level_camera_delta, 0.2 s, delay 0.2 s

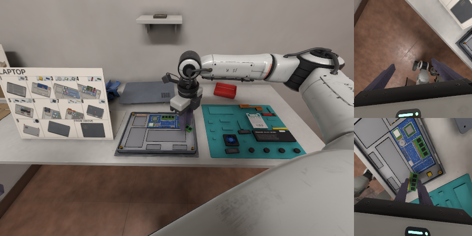R 37 407 339, 1 100 -1, 65 0 76, 29. L -412 276 10, 0 100 0, 66 0 75, 128. Base. Head -24 47. Camera 1274, 0 73 68, 100 0 0

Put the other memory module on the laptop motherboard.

R425512546501426501497 L500500500500500500500 B500500500
